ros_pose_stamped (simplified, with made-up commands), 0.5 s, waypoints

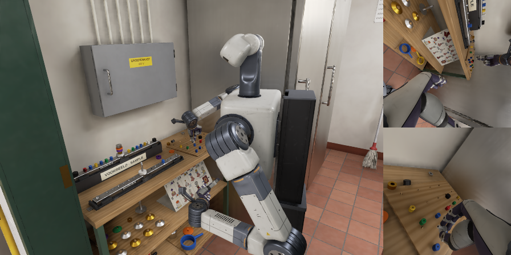R 462 -426 89, 2 -12 -99, 17 -98 12, 7, tips 15 32 124, 24 55 126, 6 54 125, -10 43 56, -22 42 51. L 215 -46 53, -29 -92 26, -64 38 66, 96, tips 15 12 123, 21 -106 124, 4 -106 125, -13 -107 122, -28 -104 102. Base. Camera -86 813 662, 38 -86 -34, -92 -39 -4
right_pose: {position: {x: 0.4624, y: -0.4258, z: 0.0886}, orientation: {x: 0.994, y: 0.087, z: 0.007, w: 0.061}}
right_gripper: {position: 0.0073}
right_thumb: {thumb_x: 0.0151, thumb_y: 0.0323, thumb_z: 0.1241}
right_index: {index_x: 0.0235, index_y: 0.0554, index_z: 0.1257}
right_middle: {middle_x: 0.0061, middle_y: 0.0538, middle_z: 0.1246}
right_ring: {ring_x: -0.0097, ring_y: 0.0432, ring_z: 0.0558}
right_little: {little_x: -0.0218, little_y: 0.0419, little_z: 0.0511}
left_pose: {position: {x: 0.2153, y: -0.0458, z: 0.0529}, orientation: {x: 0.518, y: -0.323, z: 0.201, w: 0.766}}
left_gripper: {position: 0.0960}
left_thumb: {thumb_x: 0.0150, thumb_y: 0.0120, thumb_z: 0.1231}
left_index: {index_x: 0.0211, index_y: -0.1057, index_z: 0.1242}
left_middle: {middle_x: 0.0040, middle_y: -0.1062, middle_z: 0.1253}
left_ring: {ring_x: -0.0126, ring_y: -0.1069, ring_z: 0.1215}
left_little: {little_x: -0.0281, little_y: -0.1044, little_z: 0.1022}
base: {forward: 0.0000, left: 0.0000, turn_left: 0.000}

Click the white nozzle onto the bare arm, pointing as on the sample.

right_pose: {position: {x: 0.5037, y: -0.3201, z: 0.0847}, orientation: {x: 0.992, y: -0.107, z: -0.007, w: 0.061}}
right_gripper: {position: 0.0000}
right_thumb: {thumb_x: 0.0169, thumb_y: 0.0462, thumb_z: 0.1200}
right_index: {index_x: 0.0216, index_y: 0.0469, index_z: 0.1226}
right_middle: {middle_x: 0.0058, middle_y: 0.0500, middle_z: 0.1235}
right_ring: {ring_x: -0.0098, ring_y: 0.0434, ring_z: 0.0556}
right_little: {little_x: -0.0215, little_y: 0.0419, little_z: 0.0511}
left_pose: {position: {x: 0.2154, y: -0.0457, z: 0.0532}, orientation: {x: 0.518, y: -0.323, z: 0.201, w: 0.766}}
base: {forward: -0.0001, left: 0.0001, turn_left: -0.001}
